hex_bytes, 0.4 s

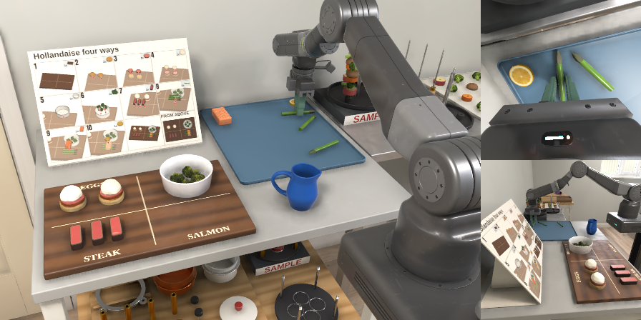R 207 677 1326, 0 100 0, 21 0 -98, 18. Base. Camera 696, 1 55 83, 100 -3 0

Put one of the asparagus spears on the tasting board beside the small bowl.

802801809800800800DCE800800800
